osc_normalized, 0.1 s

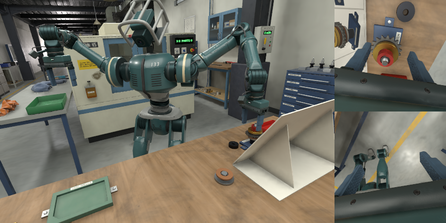R 382 -291 323, 0 0 -100, 0 -100 0, 110. L 226 533 110, -1 1 -100, -80 -59 0, 72. Base. Camera 992 395 456, -89 -29 -36, -29 96 -6

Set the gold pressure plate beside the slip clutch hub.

[0.000, 0.000, 0.000, 0.000, 0.000, 0.000, -1.00, -0.012, 0.036, -0.049, 0.000, 0.000, 0.000, -0.32, 0.000, 0.000, 0.000]
